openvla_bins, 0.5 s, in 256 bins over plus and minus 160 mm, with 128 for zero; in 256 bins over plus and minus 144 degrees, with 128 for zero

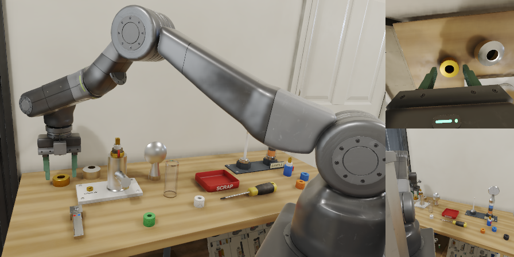R -394 136 831, -9 96 27, 90 -4 43, 60. Base. Camera 415, 8 -96 -26

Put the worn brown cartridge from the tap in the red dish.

135 45 105 128 128 128 139 128 128 128
